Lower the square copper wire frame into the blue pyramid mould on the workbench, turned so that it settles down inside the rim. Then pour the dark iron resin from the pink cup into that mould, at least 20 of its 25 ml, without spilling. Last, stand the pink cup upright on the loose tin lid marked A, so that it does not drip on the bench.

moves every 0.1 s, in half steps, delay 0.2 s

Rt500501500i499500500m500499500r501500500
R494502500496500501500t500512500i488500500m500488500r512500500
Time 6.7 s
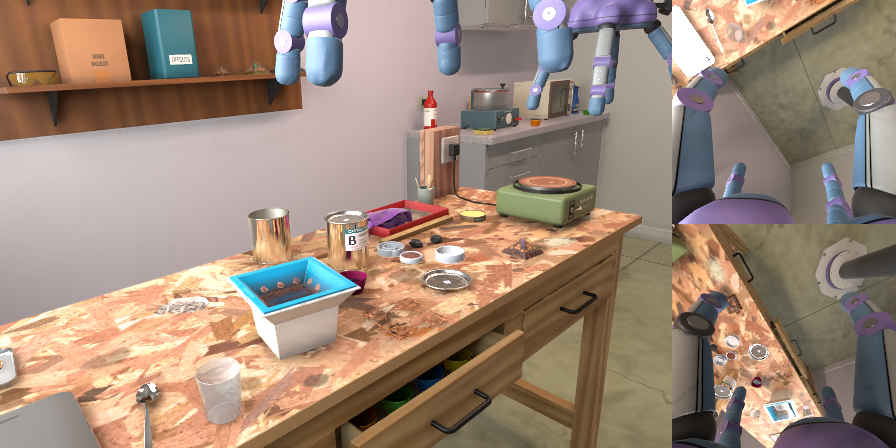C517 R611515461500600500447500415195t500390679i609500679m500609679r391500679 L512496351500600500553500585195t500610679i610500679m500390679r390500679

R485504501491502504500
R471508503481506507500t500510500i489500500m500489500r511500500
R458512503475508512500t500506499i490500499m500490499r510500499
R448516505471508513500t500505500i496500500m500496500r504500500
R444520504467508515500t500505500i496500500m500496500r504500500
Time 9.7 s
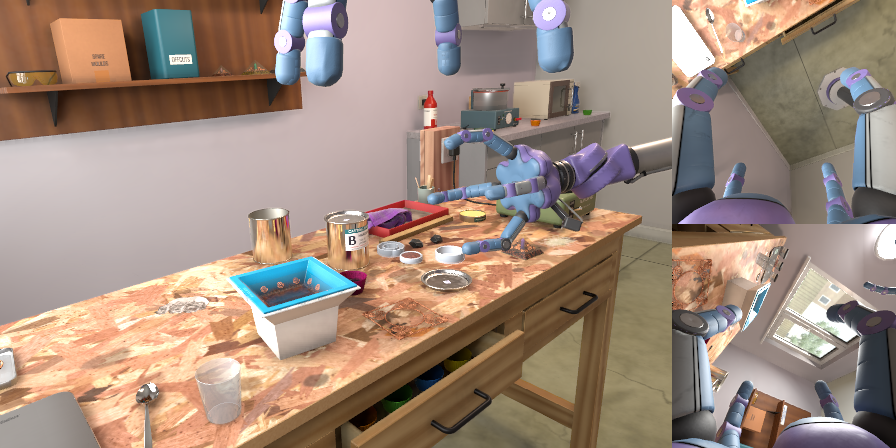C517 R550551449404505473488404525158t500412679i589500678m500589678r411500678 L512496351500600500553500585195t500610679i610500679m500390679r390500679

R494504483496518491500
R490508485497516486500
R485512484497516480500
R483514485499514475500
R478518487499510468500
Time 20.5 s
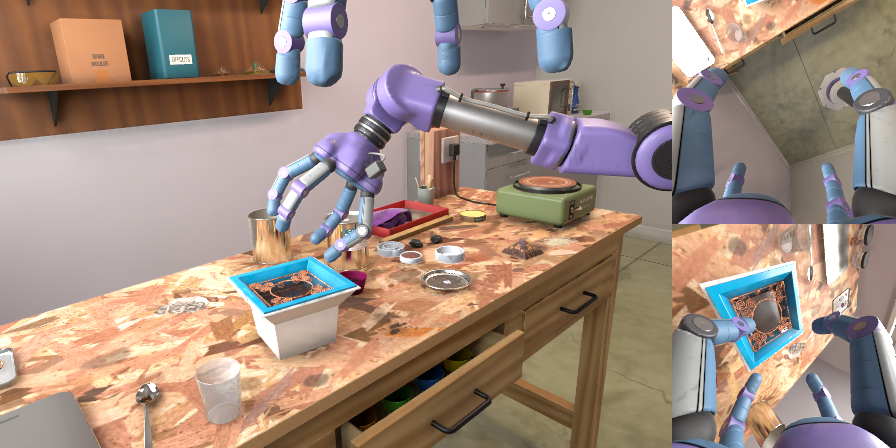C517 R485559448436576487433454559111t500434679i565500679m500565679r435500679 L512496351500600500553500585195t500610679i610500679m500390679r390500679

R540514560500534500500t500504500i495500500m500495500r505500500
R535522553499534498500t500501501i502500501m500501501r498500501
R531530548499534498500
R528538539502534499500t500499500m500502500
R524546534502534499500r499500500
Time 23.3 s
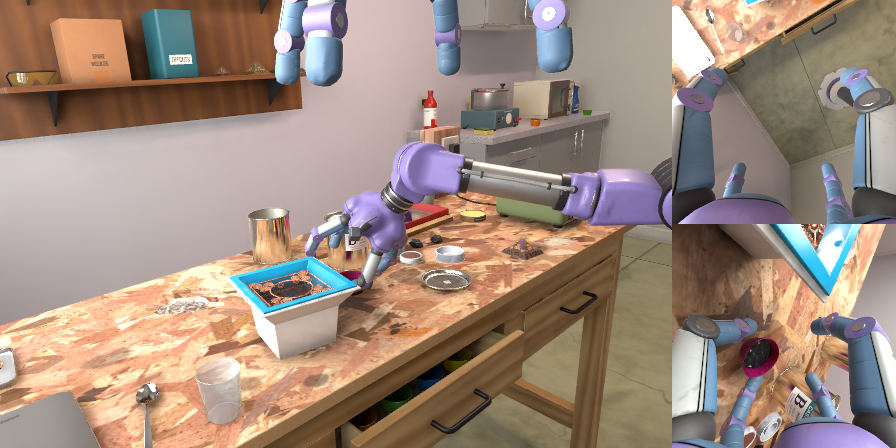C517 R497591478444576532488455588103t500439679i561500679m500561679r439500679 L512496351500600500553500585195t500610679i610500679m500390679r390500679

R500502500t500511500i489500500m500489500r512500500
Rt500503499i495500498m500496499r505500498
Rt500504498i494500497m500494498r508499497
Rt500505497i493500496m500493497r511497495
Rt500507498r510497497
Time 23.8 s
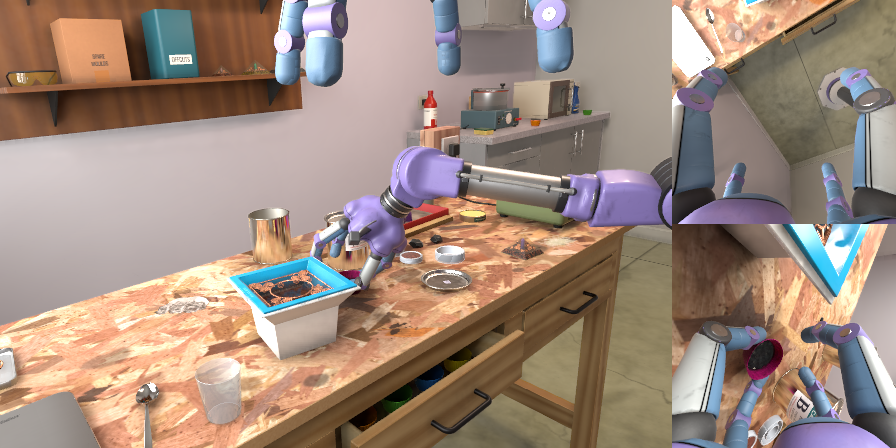C517 R497592478444576532488454588075t500452679i545500678m500546678r451502679 L512496351500600500553500585195t500610679i610500679m500390679r390500679

Rt500509498i493500499m500493498r511496497
Rr510495498
hold
Rr510493498
hold
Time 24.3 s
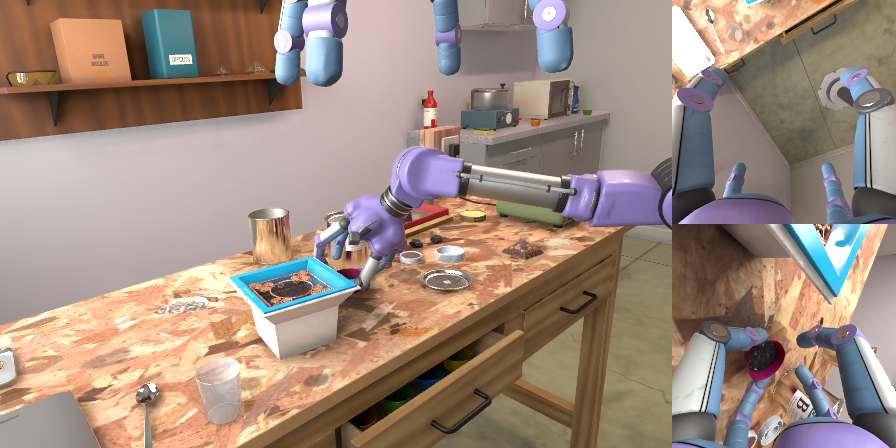C517 R497592478444576532488454588063t500455678i536500676m500537675r455503678 L512496351500600500553500585195t500610679i610500679m500390679r390500679

hold
R500498500
R500494500
R500486500
R499478498
R496466495501496497500
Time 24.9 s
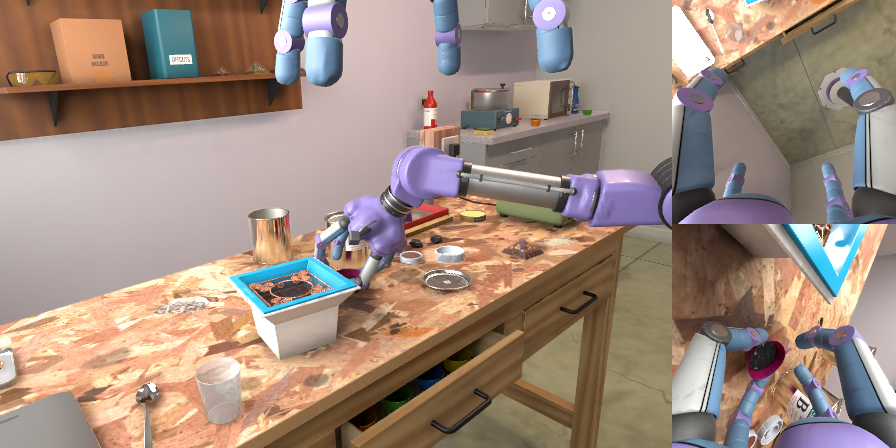C517 R497591478444576532488454588062t500455678i535500675m500536675r456502678 L512496351500600500553500585195t500610679i610500679m500390679r390500679

R495456493501494497500t500507498r508493497
R494444490502494499500
R493436488504492499500
R491428487504490499500
R487428483504488499500
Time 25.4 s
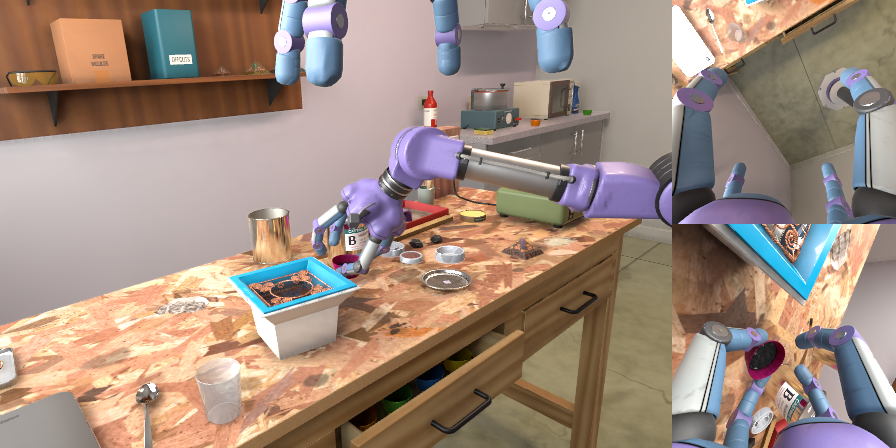C517 R496580476443576531484453587061t500456678i535500675m500536675r456502678 L512496352500600500553500585195t500610679i610500679m500390679r390500679

R485436478506484498500
R480446469506480498500
R476462460507478495500
R471474453509474495500
R466486445509470496500
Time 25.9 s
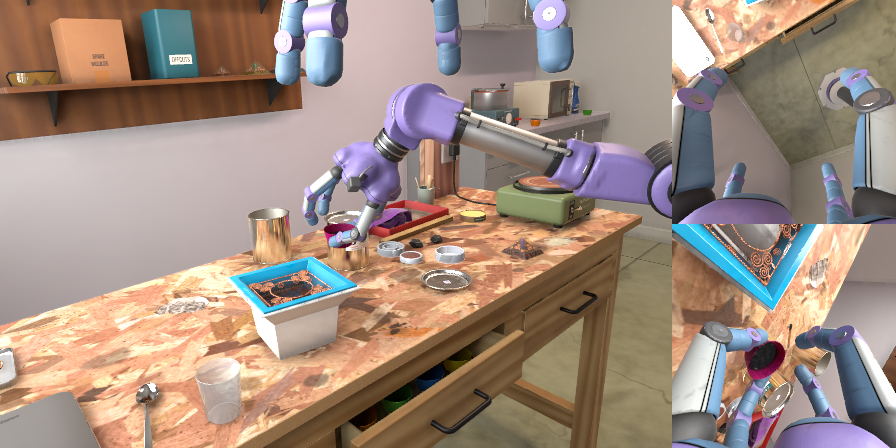C517 R491563470440576526471449581061t500456678i535500675m500536675r456502678 L512496351500600500553500585195t500610679i610500679m500390679r390500679

R463494442509468496500
R461502438511466496500
R460502436511466496500
R462504440511468496500
R467502446509470496500
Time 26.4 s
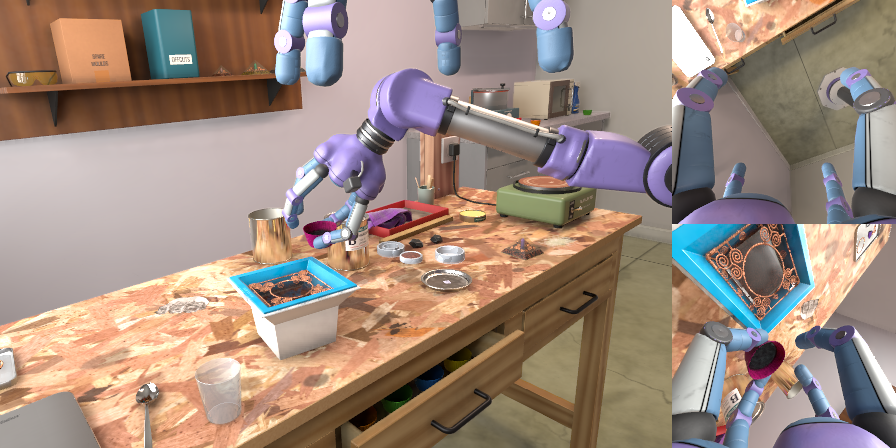C517 R482561454438577516447444564061t500456678i535500675m500536675r456502678 L512496351500600500553500585195t500610679i610500679m500390679r390500679

R472502455507476497500
R478502466506480498500t500508498i497500500m500497500r512498497
R484502476504486499500
R490500485503492501500
Rt500508498i497500499m500497500r512496497
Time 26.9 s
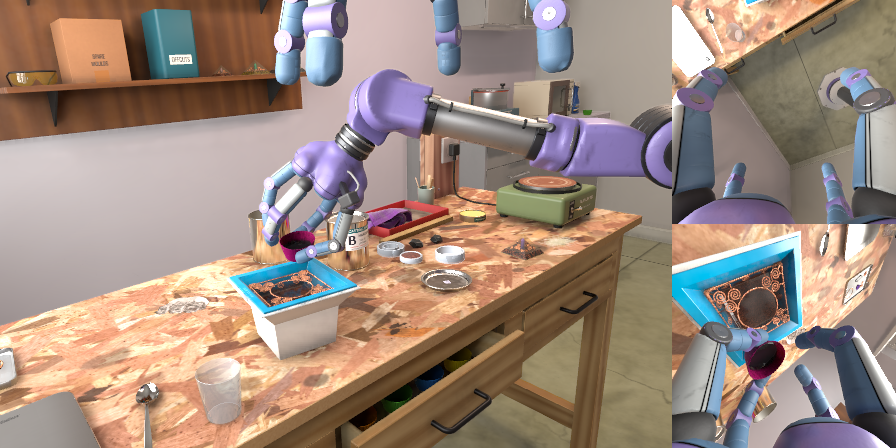C517 R474562442438578507433442546059t500457678i534500676m500535675r456503678 L512496351500600500553500585195t500610679i610500679m500390679r390500679

hold
Ri499500500m500499500r510494497
Rt500506498i502500501m500502501r507494498
Rt500504499i504500502m500504502r505494499
Ri505500502m500506502r504494499
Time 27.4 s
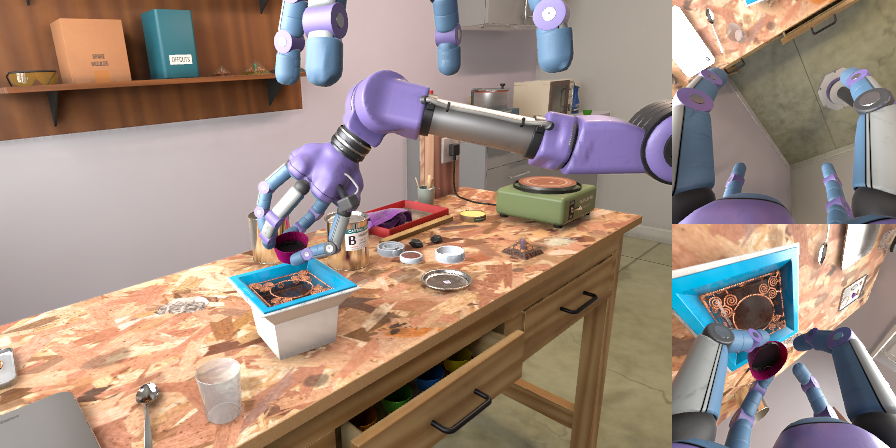C517 R473562440437577506432441544055t500458678i531500675m500532675r459506678 L512496351500600500553500585195t500610679i610500679m500390679r390500679

Rt500503500i505500502m500505502r503494500
Rm500504501
R500500500502498499500t500503499i503500501m500503501r503495499
R499500498504496499500r504495499
R499498498506492498500t500503499r504495499
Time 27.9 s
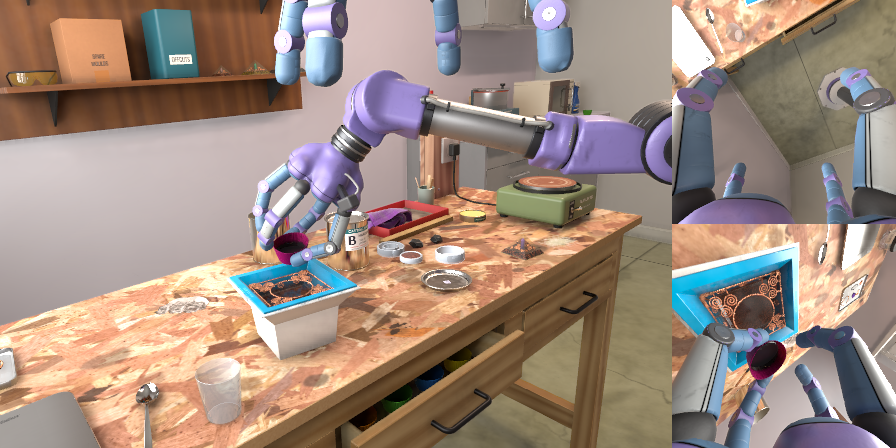C517 R473562441437577506432441544062t500457679i537500678m500539678r457505679 L512496351500600500553500585195t500610679i610500679m500390679r390500679

R499498496507486497500
R499498496512480498500i501500500m500501500r504496499
R498500494518474495500
R497500493519470495500
R497500493519468495500
